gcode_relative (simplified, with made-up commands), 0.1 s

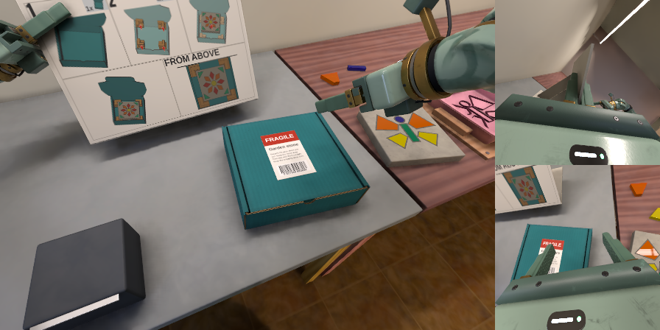R 558 -170 163, 61 38 -70, 53 -85 -1, 90. L 670 327 256, 54 -77 33, -79 -35 50, 3. Base. Head 0 52. Camera 215 0 408, 61 0 -79, 0 -100 0

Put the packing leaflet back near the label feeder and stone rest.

T2 G91 G1 X-10.8 Y16.2 Z0.5 A0.0 B0.1 C-0.1 S0.0
